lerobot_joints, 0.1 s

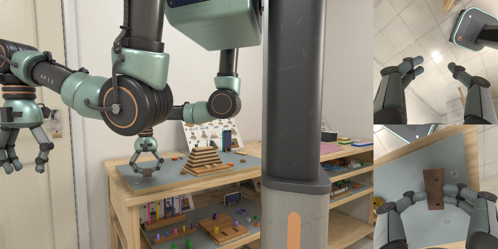R joints -4 -3 93 -3 -89 -35, 397 -219 50, 0 0 -100, 83 56 0, 27, tips 0 -24 130, 12 21 130, -12 21 130. L joints 6 -9 107 -10 -114 13, 436 199 191, 0 0 -100, -96 -27 0, 48, tips 0 33 146, 12 -32 146, -12 -32 146. Torso joints 870. Base. Camera -86 499 326, 39 -91 -10, -92 -39 -2
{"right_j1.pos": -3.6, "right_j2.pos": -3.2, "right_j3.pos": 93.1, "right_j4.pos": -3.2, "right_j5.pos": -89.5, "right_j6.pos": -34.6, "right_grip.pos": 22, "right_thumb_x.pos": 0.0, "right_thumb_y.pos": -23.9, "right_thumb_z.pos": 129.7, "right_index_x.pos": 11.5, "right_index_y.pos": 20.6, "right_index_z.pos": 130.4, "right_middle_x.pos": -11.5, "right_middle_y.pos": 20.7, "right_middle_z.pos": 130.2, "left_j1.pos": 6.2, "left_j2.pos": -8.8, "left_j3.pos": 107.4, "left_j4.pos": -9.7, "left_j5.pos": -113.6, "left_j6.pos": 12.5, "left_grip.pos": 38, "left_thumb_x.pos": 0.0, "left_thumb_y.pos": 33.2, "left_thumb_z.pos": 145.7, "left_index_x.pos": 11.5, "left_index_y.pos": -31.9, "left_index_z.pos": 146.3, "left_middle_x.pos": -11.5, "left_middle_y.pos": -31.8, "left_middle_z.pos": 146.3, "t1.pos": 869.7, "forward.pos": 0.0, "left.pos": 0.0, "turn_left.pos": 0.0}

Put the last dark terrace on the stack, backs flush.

{"right_j1.pos": -1.7, "right_j2.pos": -2.8, "right_j3.pos": 99.7, "right_j4.pos": -2.7, "right_j5.pos": -97.9, "right_j6.pos": -16.4, "right_grip.pos": 10, "right_thumb_x.pos": 0.0, "right_thumb_y.pos": -8.8, "right_thumb_z.pos": 121.4, "right_index_x.pos": 11.5, "right_index_y.pos": 7.8, "right_index_z.pos": 124.4, "right_middle_x.pos": -11.5, "right_middle_y.pos": 8.9, "right_middle_z.pos": 125.0, "left_j1.pos": 6.2, "left_j2.pos": -8.8, "left_j3.pos": 107.4, "left_j4.pos": -9.8, "left_j5.pos": -113.5, "left_j6.pos": 12.5, "left_grip.pos": 39, "left_thumb_x.pos": 0.0, "left_thumb_y.pos": 33.3, "left_thumb_z.pos": 144.8, "left_index_x.pos": 11.5, "left_index_y.pos": -32.2, "left_index_z.pos": 146.3, "left_middle_x.pos": -11.5, "left_middle_y.pos": -32.1, "left_middle_z.pos": 146.4, "t1.pos": 869.8, "forward.pos": 0.0, "left.pos": 0.0, "turn_left.pos": 0.0}
